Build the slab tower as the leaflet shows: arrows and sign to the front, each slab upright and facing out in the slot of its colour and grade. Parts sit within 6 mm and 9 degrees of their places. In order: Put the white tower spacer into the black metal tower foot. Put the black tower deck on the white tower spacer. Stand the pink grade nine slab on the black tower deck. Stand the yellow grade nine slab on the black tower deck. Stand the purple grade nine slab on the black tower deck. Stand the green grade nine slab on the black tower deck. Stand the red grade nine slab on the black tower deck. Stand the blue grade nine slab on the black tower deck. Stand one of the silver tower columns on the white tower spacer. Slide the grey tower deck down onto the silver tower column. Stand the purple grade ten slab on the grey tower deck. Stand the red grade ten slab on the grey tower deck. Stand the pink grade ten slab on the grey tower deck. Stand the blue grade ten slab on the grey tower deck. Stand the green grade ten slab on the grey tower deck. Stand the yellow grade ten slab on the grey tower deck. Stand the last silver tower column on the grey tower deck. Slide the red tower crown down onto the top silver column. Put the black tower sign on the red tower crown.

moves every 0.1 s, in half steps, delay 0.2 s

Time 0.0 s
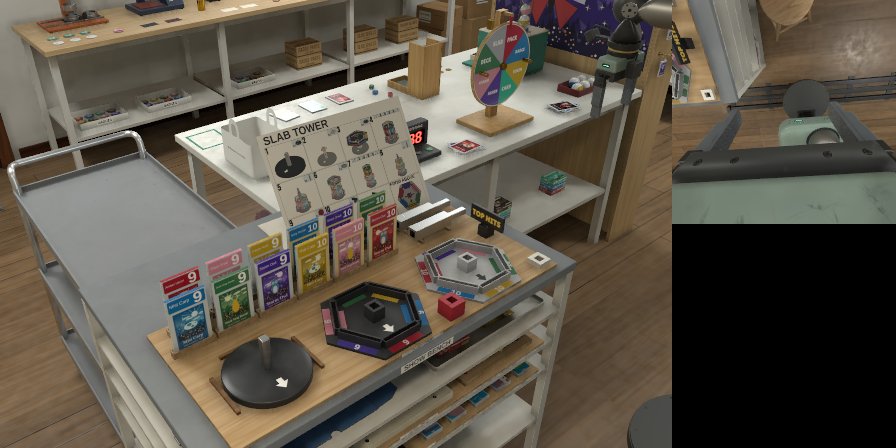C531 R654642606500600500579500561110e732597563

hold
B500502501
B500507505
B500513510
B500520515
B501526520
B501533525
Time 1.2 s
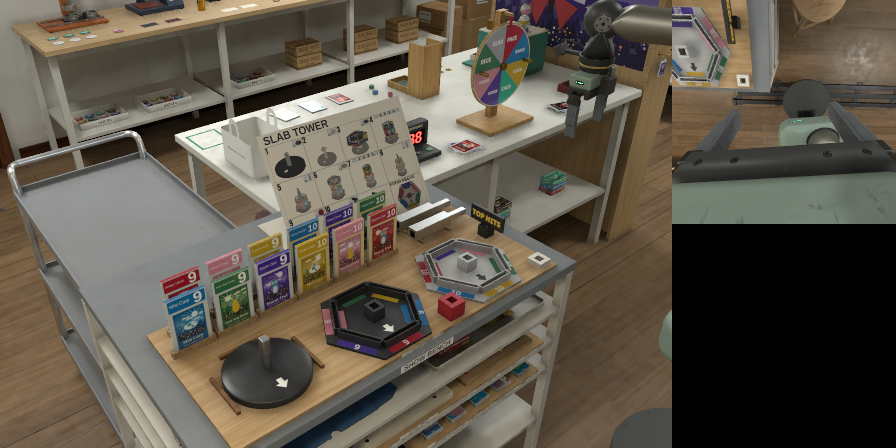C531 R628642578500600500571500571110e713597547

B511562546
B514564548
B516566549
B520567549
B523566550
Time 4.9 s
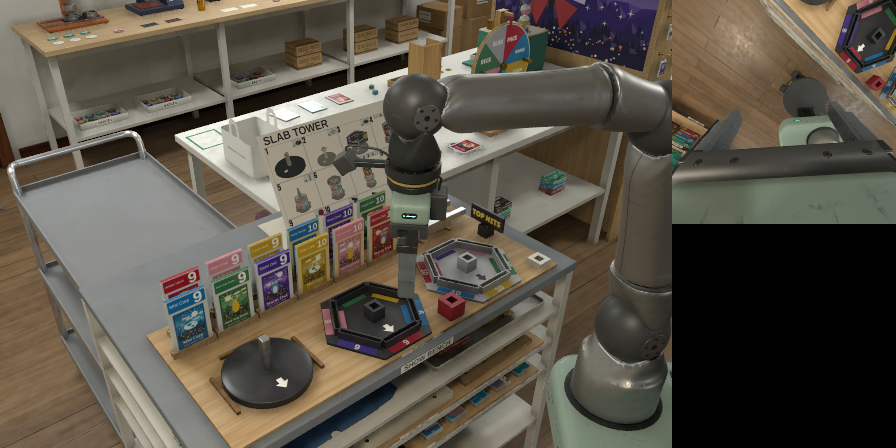C531 R521626432500600500514500599110e607582456

R500462500e500460500
R500460500e500460500
R500460500e500460500
R500462500e500460500
R500462500e500460500
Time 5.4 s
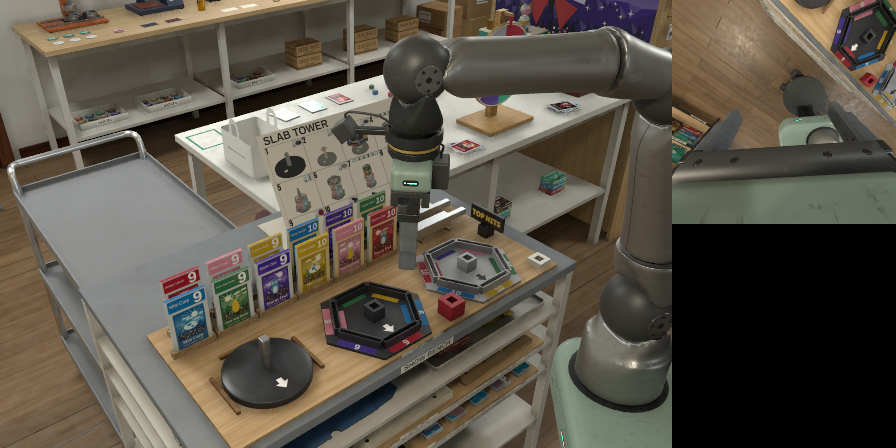C531 R521614432500600500514500599110e607571456

R500462500e500460500
R500460500e500460500
R500460500e500460500
R500464500e502460500
R500472500e502460500
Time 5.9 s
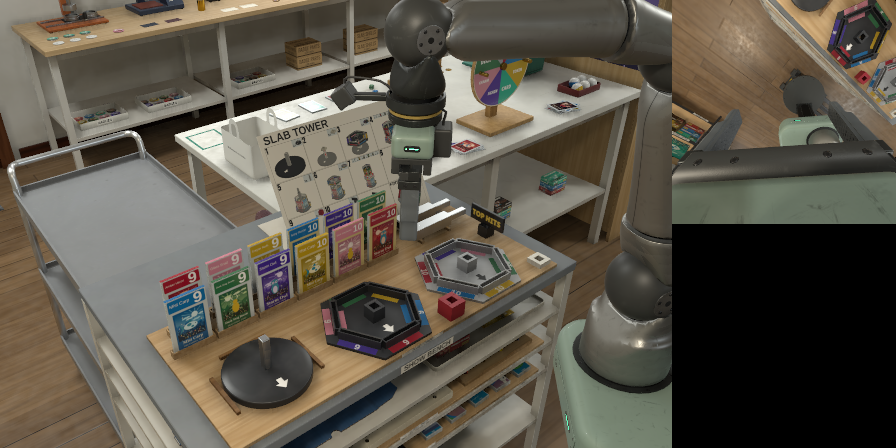C531 R521603432500600500514500599110e607560456

R500482500e502470500
R500492500
hold
hold
hold
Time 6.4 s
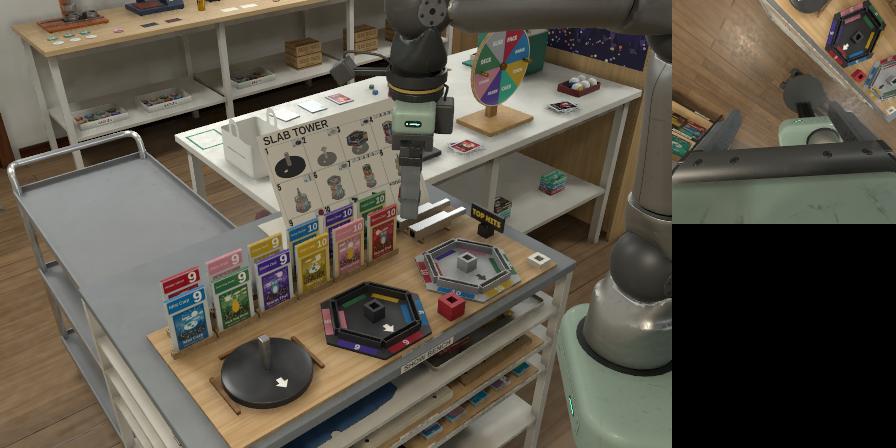C531 R521597432500600500514500599110e607551456

R500500502500500500460
R501504508500500500460
R499512518500498500468
R494526536500496500500
R491542552500494500500
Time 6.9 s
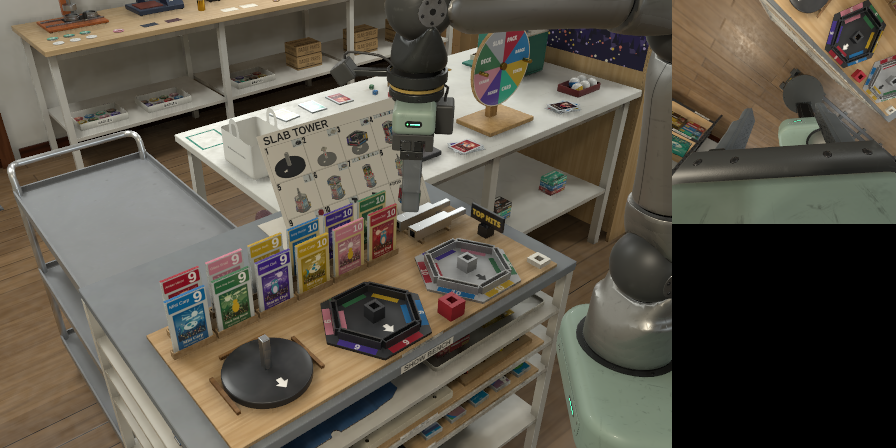C531 R521597433500600500514500599070e608551456

R488554569500492500500
R487562577500492500500
R488566581500490500500
R492568583500490500500
R500568581500490502500
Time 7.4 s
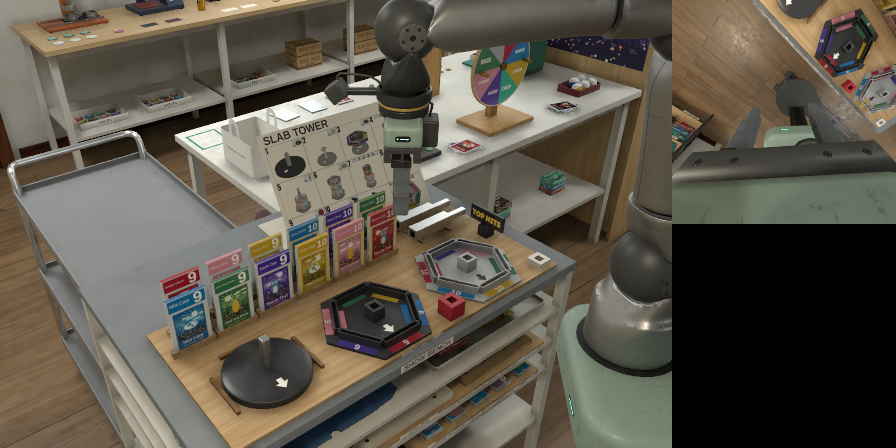C531 R519610448500600500508500600060e608551458

R506568582502490502500
R512566581502490500500
R518566580500488500500
R528566578500488500500
R536564575500490500500
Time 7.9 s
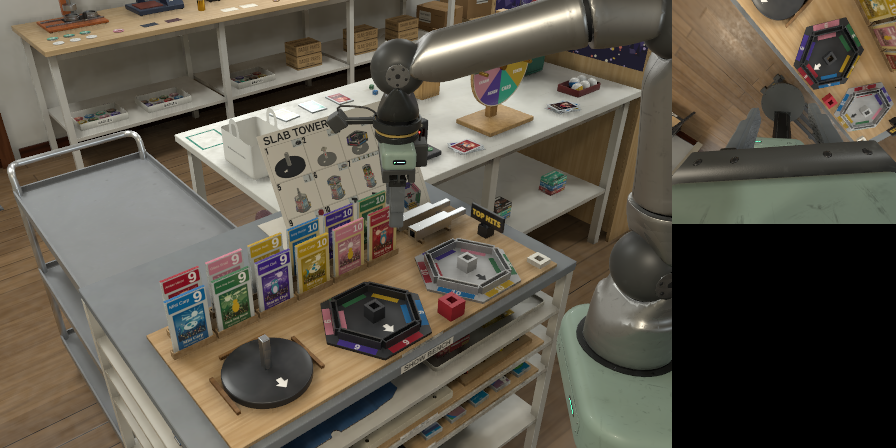C531 R519629471500600500498500600060e607551460

R541564572502490502500
R547562573502488502500
R553560570500488500500
R555560568500488500500
R560558567502488500500
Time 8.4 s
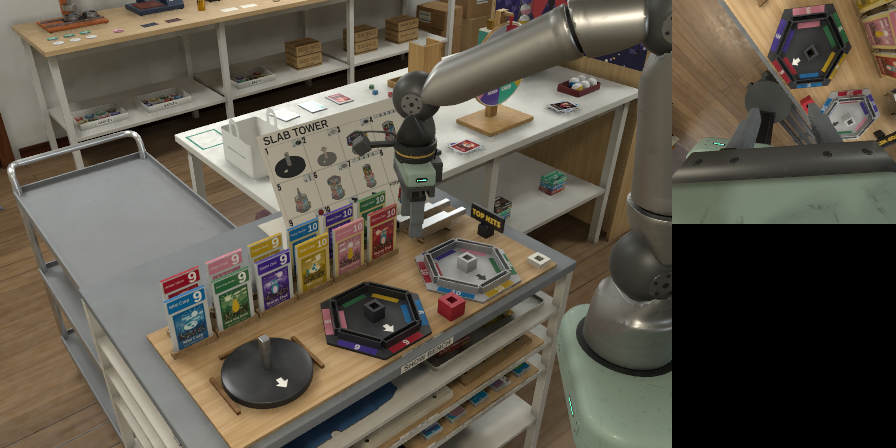C531 R530647492500600500487500599060e607551462

R566556563502488500500
R568552561500484500500
R572550560500480500500
R577546557502480500500
R579546555502482500500
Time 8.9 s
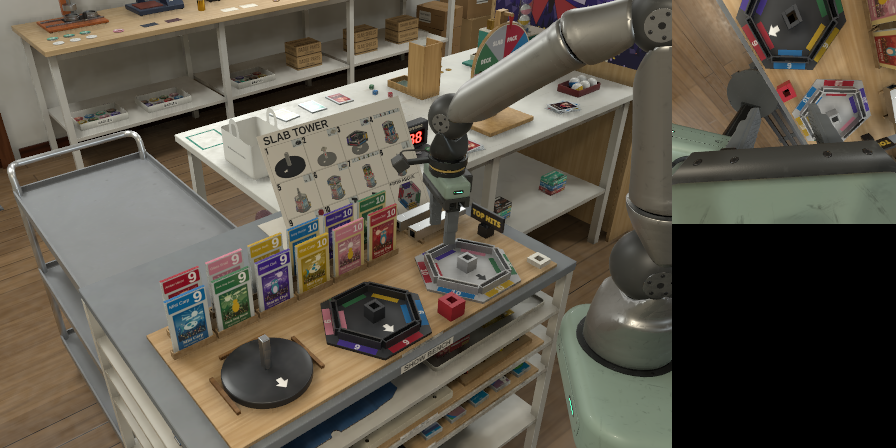C531 R547663510500600500474500597060e605552465

R578546553500484500500
R579548555500486500500
R579548555502486500500
R577550555502486498500
R575550556500488498500
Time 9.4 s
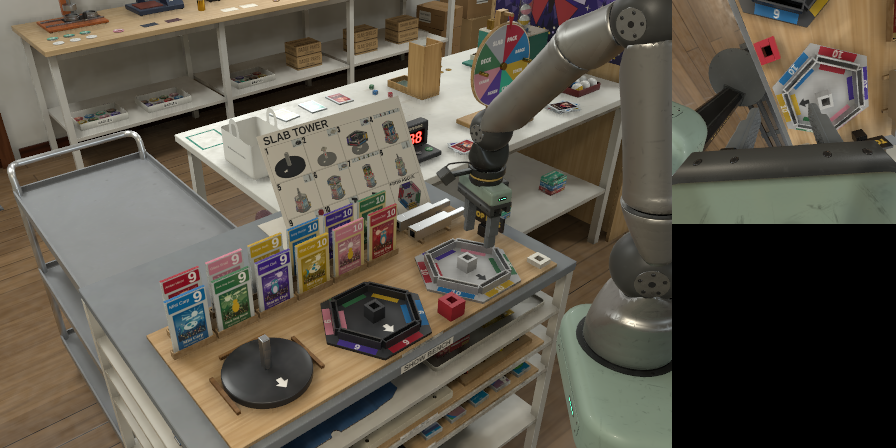C531 R568676525499600500458500591060e601553471

R575550556500488500500
R577550555502488500500
R577550555502488500500
R574550554500488500500
R573550554500488500500
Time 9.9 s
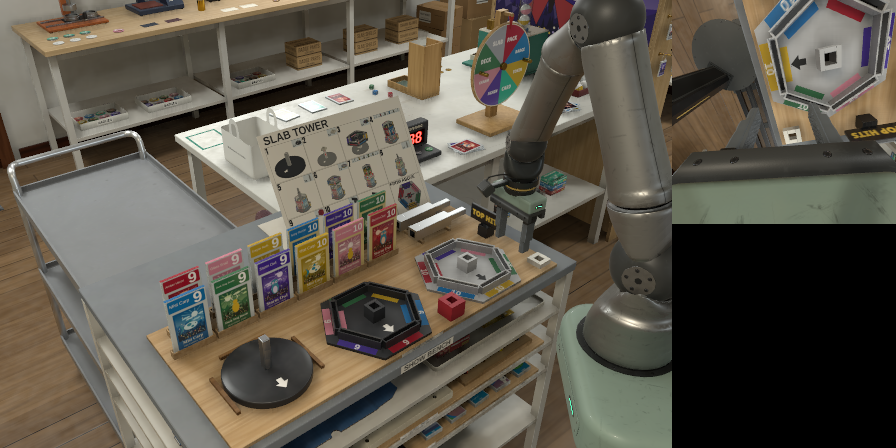C531 R590691540500600500448500585060e593559488

R563546546502490500500
R549538536502494500500
R530526521502496500500
R514516510
R504508501
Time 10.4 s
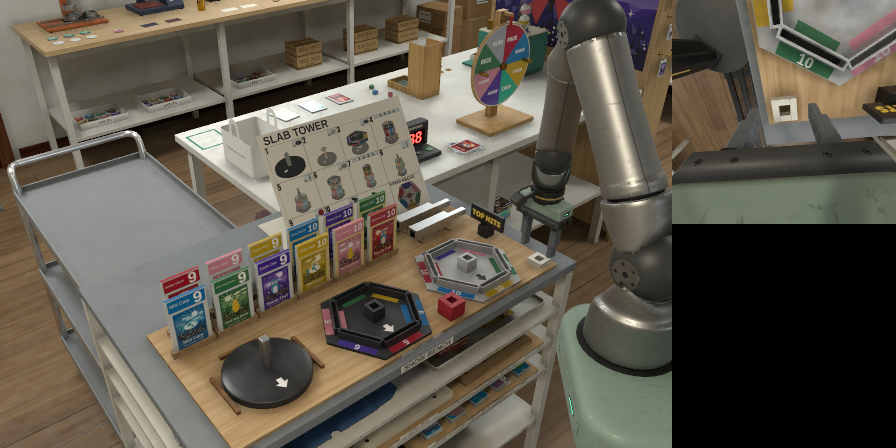C531 R608704553500600500440500580060e597567508

hold
hold
hold
R500506500
R498514500498500500500
R498522500
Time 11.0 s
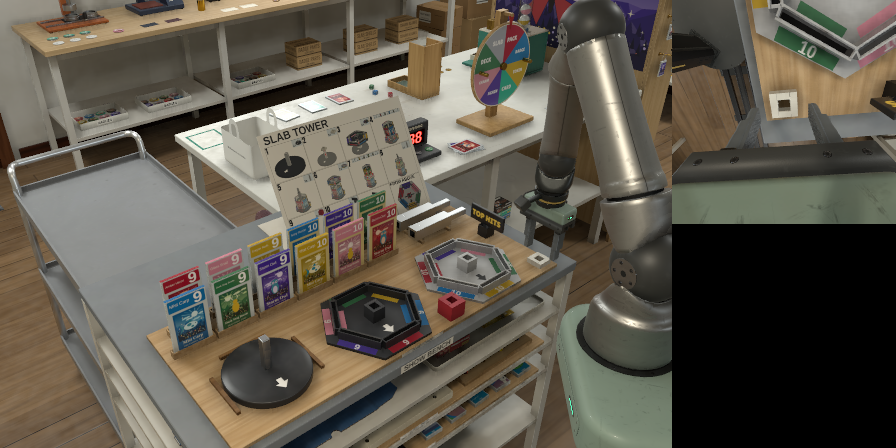C531 R610706555500600500439500579060e598569511

R500526500
R500522500
R500516500
hold
hold
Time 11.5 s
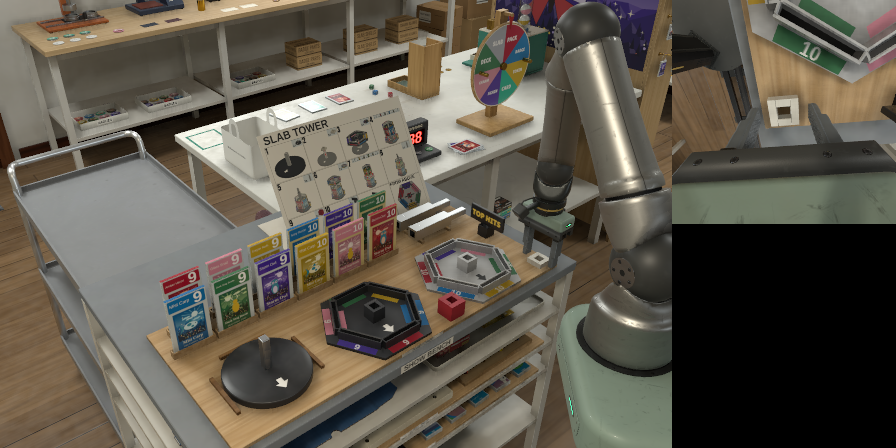C531 R609711555500600499439500580060e598572515

R500500500
R500500500500500500460
R500500500500500500460
R500500500500500500462
hold
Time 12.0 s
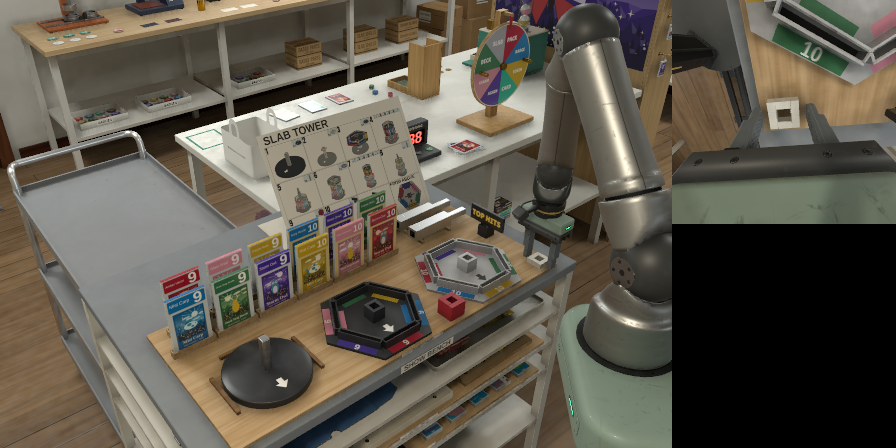C531 R609712555500600499439500579039e599572516

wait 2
R500488500
R500478500
R495476497
R489478494
R473474483
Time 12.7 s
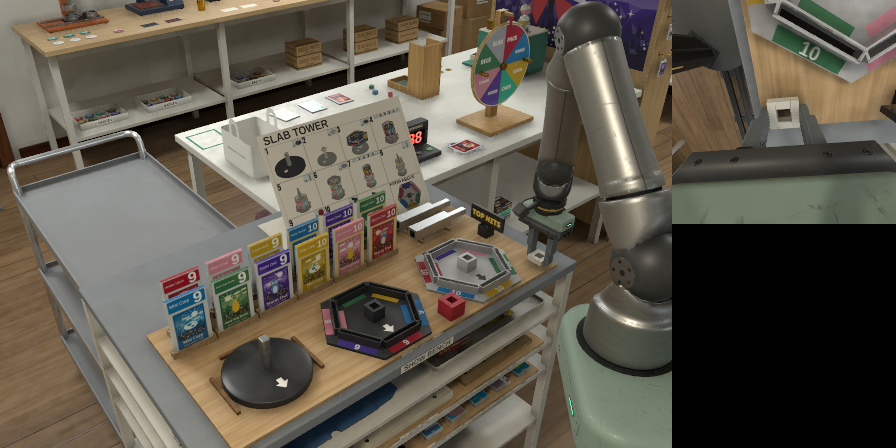C531 R609710555500600500439500579036e598571514

R452472470
R434468461
R423466455e464476433
R418466449
R416466448
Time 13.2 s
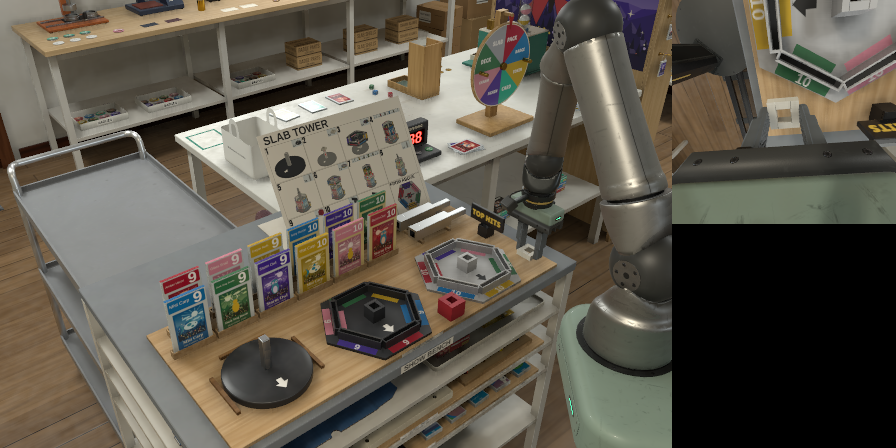C531 R599702549500600500439500580036e594565504

R416468450
R416470450
R414474450
R414478450
R410482451
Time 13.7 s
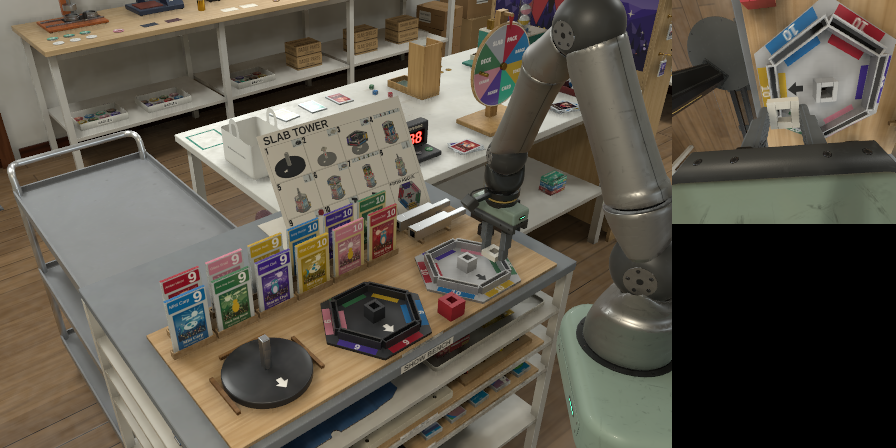C531 R576693535500600500439500580036e588560485

R410488451
R408494451
R408498451498498500500e462510470
R410494451
R412490449
